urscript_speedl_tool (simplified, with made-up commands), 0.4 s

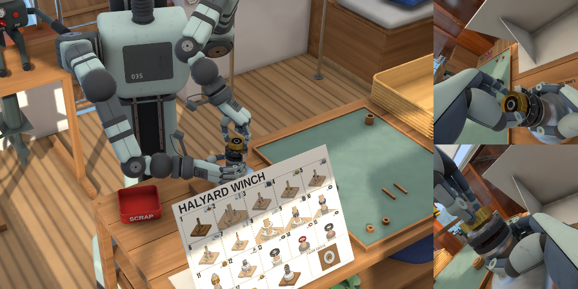R 48 1051 1379, 83 7 56, 56 -1 -83, 45, tips 13 11 104, 18 68 105, 3 69 105, -10 69 102. L 50 982 1376, -1 100 0, -91 0 41, 23, tips 14 -14 104, 12 -63 105, 5 -38 53, -8 -36 47. Base. Camera 1172, 0 59 81, 100 0 0

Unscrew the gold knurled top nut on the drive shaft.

right: speedl(in_tool([0.000, 0.000, 0.000, 0.00, 0.00, 0.00]), a=5)
right: rq_move(159)
right: set_thumb([0.000, 0.000, 0.000])
right: set_index([0.000, 0.000, 0.000])
right: set_middle([0.000, 0.000, 0.000])
right: set_ring([0.000, 0.000, 0.000])
left: speedl(in_tool([-0.001, 0.001, -0.001, 0.00, 0.01, -1.25]), a=5)
left: rq_move(228)
left: set_thumb([-0.004, 0.007, 0.005])
left: set_index([0.000, -0.006, 0.004])
left: set_middle([0.000, 0.000, 0.000])
left: set_ring([0.000, 0.000, 0.000])
set_base([0.000, 0.000, 0.000])
